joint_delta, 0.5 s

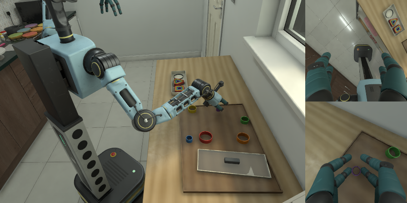R joints -9 41 24 96 40 -62 93, 491 -557 64, 62 -18 -77, -28 -96 0, 19, tips 19 -17 132, 19 17 131, -19 18 132, -19 -18 132. L joints 155 26 -129 80 -36 101 -52, 437 167 477, 0 0 -100, 0 -100 0, 112, tips 19 66 131, 19 -66 131, -19 -66 131, -19 66 131. Torso joints 685. Base. Camera -335 -932 775, 54 59 -60, 68 -73 -10

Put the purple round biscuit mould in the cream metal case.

R636487316566454431554501t500500500i500500500m500497499r500502499 L500500500499500501500500 B500500500
